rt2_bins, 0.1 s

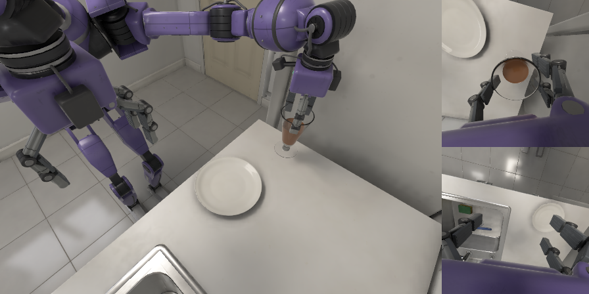R 609 -126 310, 0 0 -100, 0 100 0, 128. L 738 313 172, 0 0 -100, -42 91 0, 81. Camera 898 -156 595, -44 46 -77, 73 68 -1

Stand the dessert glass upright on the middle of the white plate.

0 128 128 128 128 128 128 0 126 119 127 128 128 128 108
